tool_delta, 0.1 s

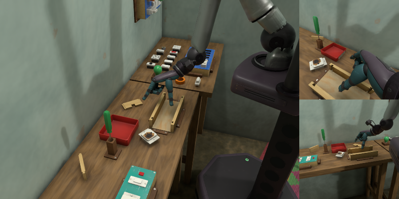R 22 599 802, -22 88 -43, -97 -17 16, 70, tips 15 -12 123, 15 102 125, 6 43 75, -10 40 67, -21 38 63. Camera 682, -1 60 80, 100 2 0

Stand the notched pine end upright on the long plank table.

R497510500499492494501t500500500i500503499m500500501r500500500l501500498
